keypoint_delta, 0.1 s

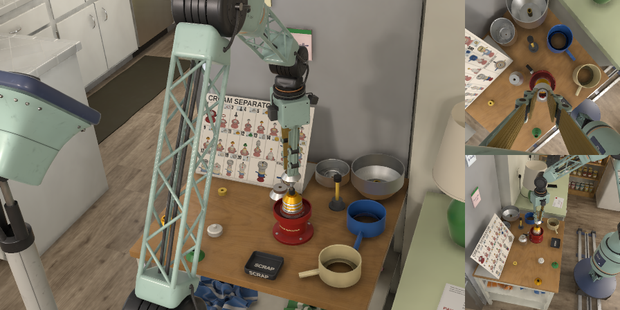R 92 993 1469, -1 100 0, 24 0 -97, 28. Base. Camera 1992, -4 54 84, 100 8 0

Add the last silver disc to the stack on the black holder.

R499507500503500495501500505 B500500500
